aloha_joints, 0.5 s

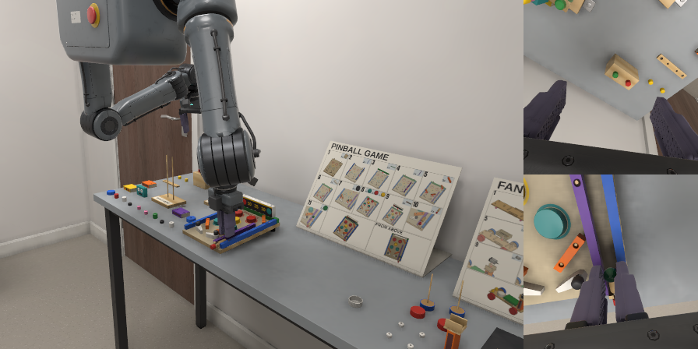R joints -15 28 -40 111 -33 -76 -100, 213 -122 54, 7 0 -100, 0 -100 0, 15. L joints -3 4 4 120 4 -104 19, 434 302 251, 22 7 -97, -43 90 -3, 94. Torso joints 615. Base. Camera -486 -938 536, 68 67 -28, 71 -71 3
[-0.053, 0.072, 0.063, 2.089, 0.078, -1.821, 0.330, 1.00, -0.260, 0.488, -0.696, 1.935, -0.584, -1.324, -1.751, 0.16, 0.615, 0.000, 0.000, 0.000]

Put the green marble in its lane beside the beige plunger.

[-0.053, 0.072, 0.063, 2.089, 0.078, -1.821, 0.330, 1.00, -0.241, 0.492, -0.721, 1.912, -0.568, -1.318, -1.748, 0.13, 0.615, 0.000, 0.000, 0.000]
